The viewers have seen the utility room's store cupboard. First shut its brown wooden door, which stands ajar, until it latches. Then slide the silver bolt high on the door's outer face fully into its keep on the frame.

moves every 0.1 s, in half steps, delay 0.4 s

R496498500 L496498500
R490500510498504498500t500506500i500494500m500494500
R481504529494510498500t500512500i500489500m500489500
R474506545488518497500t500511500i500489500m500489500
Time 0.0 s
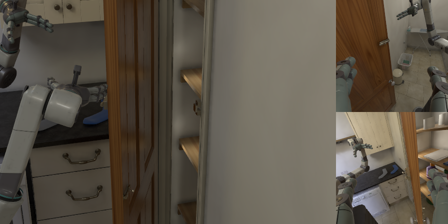C527 R440656603498519598598520498126t500425646i512574647m488574647e389724534 L382659722561534428421513440126t500575645i512426647m488426647e327726791

R468508557484526495500t500509499i500490499m500490499
R465510566482530495500t500507500i500489500m500489500
R463516578482530495500t500506500i500489500m500489500
R468518583482530495500t500506500i500488500m500488500
R472522589482530495500t500506500i500489500m500489500
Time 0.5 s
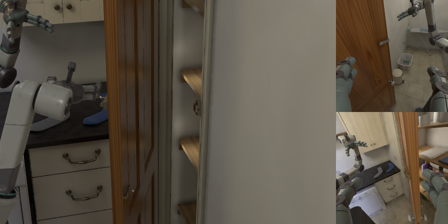C527 R437658610508525597598518488108t500437646i512562647m488562647e386724531 L382659721561534428421513440126t500575645i512426647m488426647e327726792

R478524595482530495500t500507500i500489500m500489500
R486526597482530495500t500508500i500488500m500488500
R496528596482530495500t500509500i500488500m500488500
R506530594482530493500t500509500i500488500m500488500
R522528583484530493500t500509500i500488500m500488500
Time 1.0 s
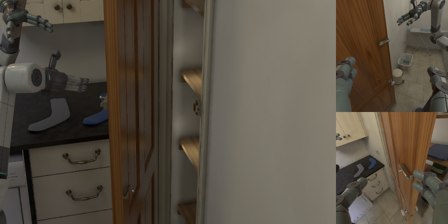C527 R430663632535540585591509458082t500447646i512545647m488545647e386718530 L381659721561534428421513440126t500575645i512426647m488426647e327726791

R535528575484530493500t500509500i500488500m500488500
R547524558482530495500t500512500i500489500m500489500
R552520542482530495500t500512500i500494500m500494500
R551514526482530495500t500513500i500496500m500496500
R547510514482530493500t500510500i500499500m500499500
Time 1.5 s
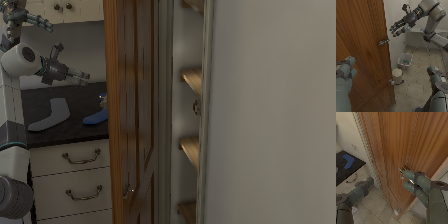C527 R434672656558551564576495435051t500460646i512527647m488527647e400711548 L381659722561534428421513440126t500575645i512426647m488426647e327726791

R544504502488526497500t500509497i500492497m500492497
R548500492498520500500t500503500i500499500m500499500e503486520
R553496486504514502500t500505498i500497499m500497499
R559496485506512504500t500513495i500492497m500492497
R572500487508514504500t500501501i500507502m500502501
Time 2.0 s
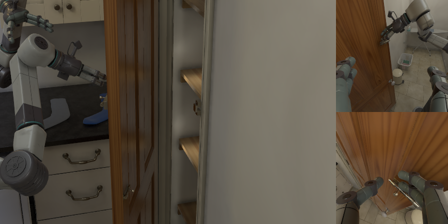C527 R448677665574556536555480419025t500477646i512519647m488519647e407703566 L381659722561534428421513440126t500575645i512426647m488426647e327726792

R578500489506514504500i500510503
R580500491506512504500i500513504m500506502
R580498493506512504500t500497501i500513505e505496524
R578498495506514504500i500511503e503490524
R572494497506514502500i500507502
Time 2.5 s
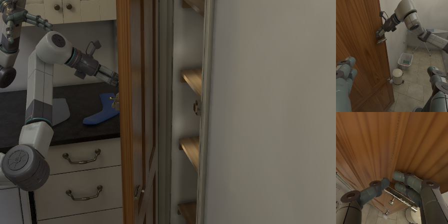C527 R463677662577557528543484411009t500485644i512510643m488514645e408702570 L381659722561534428421513440126t500575645i512426647m488426647e327726791

R566498499506514504500i500499500
R562494501508512504500i500495499
R560496503506512502500
R556498504506514502500
R550496504506514502500i500498499
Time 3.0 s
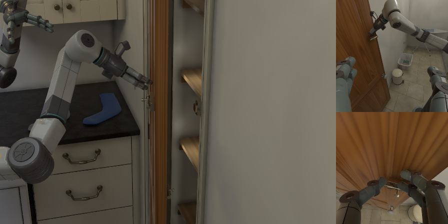C527 R485678662578559521533490406023t500481646i512524648m488518647e409700577 L381659722561534428421513440126t500575645i512426647m488426647e327726792

R546496504506512502500
R544496504504510502500e494480544
R540496504504508502500
R534496505504508502500
R530498505
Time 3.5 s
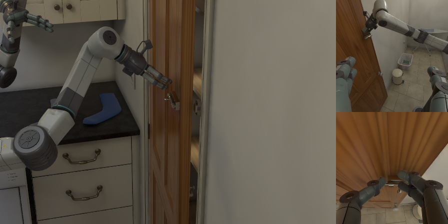C527 R501677663578561515521497402020t500481646i512518647m488518647e409697589 L381659722561534428421513440126t500575645i512426647m488426647e327726792

R526498503
R524498501
R522496501
R520496501
R522496503
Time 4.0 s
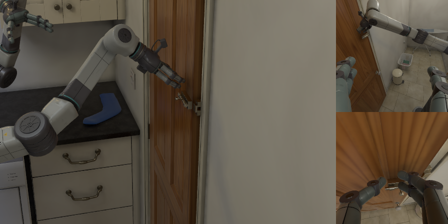C527 R512677665578562512515500401020t500481646i512518647m488518647e408693600 L381659722561534428421513440126t500575645i512426647m488426647e327726792

R528498505500500498500
R537510512500498500500e471472569
R543510512i500502503e456464586
R538506508500498498500i500502504e457466572
R528504505i500502504e475478531
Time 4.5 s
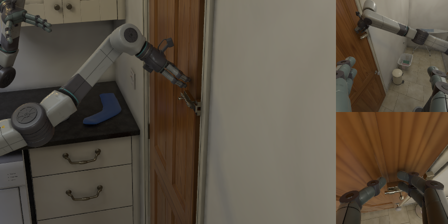C527 R515677666577562511514500401020t500481646i512517645m488518647e405690609 L380658721561534428421513440126t500575645i512426647m488426647e327726791

R512498497e494494500
R512500493i500501504e504510498
Ri500500503
Ri500501503
R512508499
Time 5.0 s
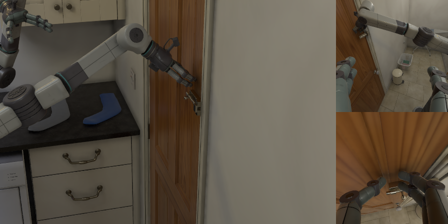C527 R520677668578562510512500401021t500481646i512519645m488518647e397682625 L380659722561534428421513440126t500575645i512426647m488426647e327726791

R508514508i500504504e512512495
R504518510498496500500e520528491
R504514496500500500500i500503503e523538487
R505510482502504502500i500500501e519534481
R501508482502504502500e515530479 L504498498
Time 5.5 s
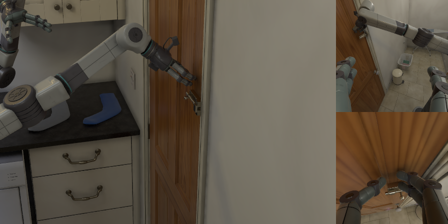C527 R520676667578562510513500401019t500481646i512516646m488518647e397683625 L380659722561534428421513440126t500575645i512426647m488426647e327726791

R491510482502508500500i500502501
R475520475500516500500
R461522472500522500500i500501499
R461530476502524500500i500499498
R471534483502520500500
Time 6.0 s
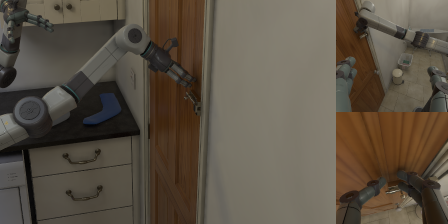C527 R519678667578562508510500401020t500481646i512517648m488518647e402690622 L382659722561534428421513440126t500575645i512426647m488426647e327726791

R484532493500514500500
R496526496
R502520494
R503512488
R503504482
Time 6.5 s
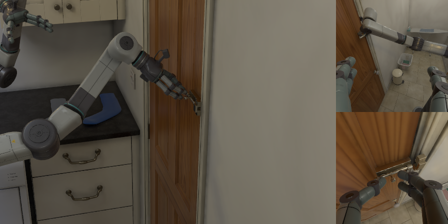C527 R513686662579561494492500400020t500481646i512518647m488518647e408704613 L381659722561534428421513440126t500575645i512426647m488426647e327726792

R503498478
R503498474
R505498472
R507498466e505496482
R510500460t500505499
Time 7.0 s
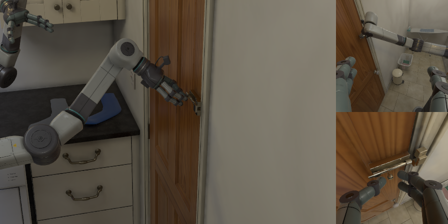C527 R514691660578562492490500400020t500481646i512518647m488518647e409708611 L382659722561534428421513440126t500575645i512426647m488426647e327726792

R514500455t500508498
R518502449t500512497
R518502447t500515497e505482466
R516502451t500516496e503486472
Rt500517496e500500500
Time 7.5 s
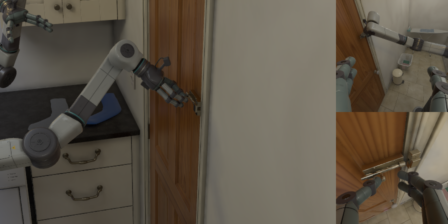C527 R514690657579561494492500400029t500472647i512518647m488518647e410709607 L381659723561533428421513440126t500575645i512426647m488426647e326726792

Rt500519495e499510526
Rt500520495
R509502478t500521494
Rt500521494
R505502476t500515494i500506500m500505500
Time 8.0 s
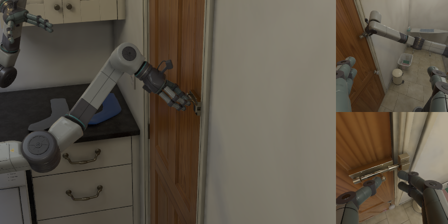C527 R516690651579562494493500400028t500473647i512518647m488518647e411708601 L381659722561534428421513440126t500575645i512426647m488426647e327726791

R501502484t500508495i500511500m500511500
R496500492t500501496i500516500m500516500
R488498503t500497497i500513500m500513500
R476498507t500496498
R466496505t500495500m500504500
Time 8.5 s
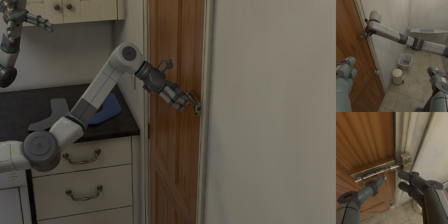C527 R516690652579562494492500400027t500476646i512521647m488521647e410710603 L381659723561534428421513440126t500575645i512426647m488426647e327725791

R456494502500496498500t500491502e505514472
R446492492500492496500t500492502
R435492479500488496500t500494502
R425484469500486496500t500497501
R422478465500486496500
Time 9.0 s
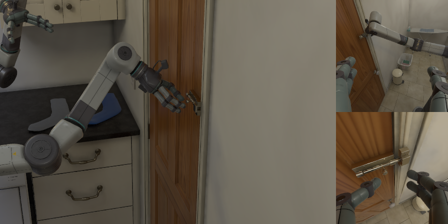C527 R511690653579561493491500400048t500471643i512535647m488535647e410711604 L381659722561534428421513440126t500575645i512426647m488426647e327726791

R429472471500488496500
R441474479500490496500
R455478486500492498500
R472484491
R486490495500498500500
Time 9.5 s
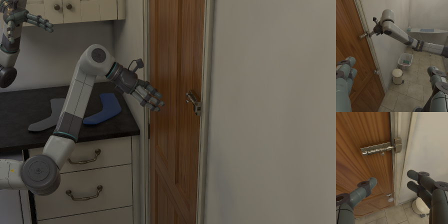C527 R493687648582557502502500400055t500463646i512535647m488536647e411720590 L381659722561534428421513440126t500575645i512426647m488426647e327726792

hold
hold
hold
hold
hold
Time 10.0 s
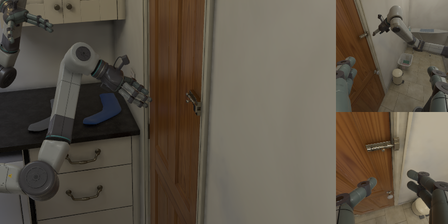C527 R485683646583556506507500400055t500463646i512535647m488536647e411723585 L381659722561534428421513440126t500575645i512426647m488426647e327726792

R496496496
R496494494
hold
hold
hold
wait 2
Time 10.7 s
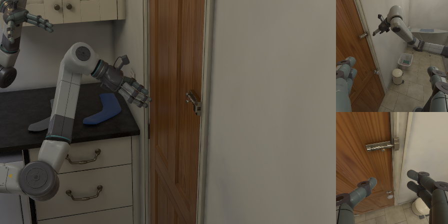C527 R485683646583556506507500400055t500463646i512535647m488536647e411723585 L381659722561534428421513440126t500575645i512426647m488426647e327726792

hold
hold
hold
hold
hold
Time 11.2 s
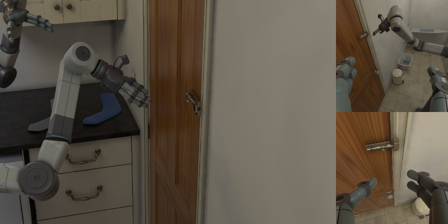C527 R485683646583556506507500400055t500463646i512535647m488536647e411722585 L381659722561534428421513440126t500575645i512426647m488426647e327726792

hold
hold
hold
hold
hold
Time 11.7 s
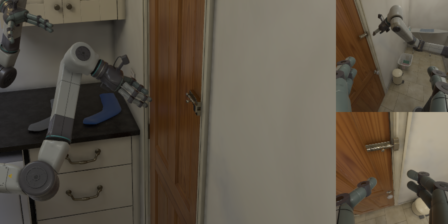C527 R485683646583556506507500400055t500463646i512535647m488536647e411722585 L381659722561534428421513440126t500575645i512426647m488426647e327726792

done
